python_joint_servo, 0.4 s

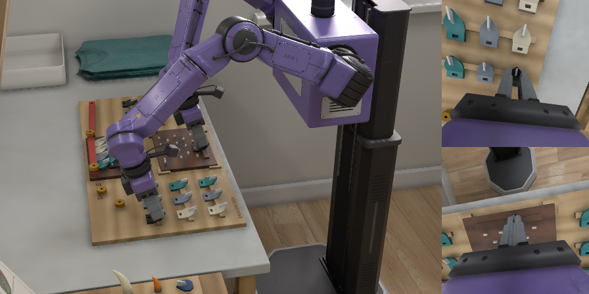R joints 132 -8 40 98 -1 -64 66, 376 19 46, -29 0 -96, 1 100 0, 2. L joints 122 -3 -13 73 34 -80 10, 541 299 36, -29 0 -96, 1 100 0, 18. Torso joints 681. Base. Camera 707 1709 1044, -19 -84 -51, -98 22 0
right.servo_j([2.298, -0.131, 0.690, 1.709, -0.009, -1.108, 1.157])
right.gripper.move(0.002)
left.servo_j([2.122, -0.058, -0.226, 1.268, 0.599, -1.392, 0.171])
left.gripper.move(0.018)
torso.move(0.681)
base.move(0.000, 0.000, 0.000)

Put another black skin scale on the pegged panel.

right.servo_j([2.294, -0.133, 0.688, 1.708, -0.012, -1.104, 1.155])
right.gripper.move(0.016)
left.servo_j([2.120, -0.056, -0.226, 1.263, 0.600, -1.395, 0.172])
left.gripper.move(0.000)
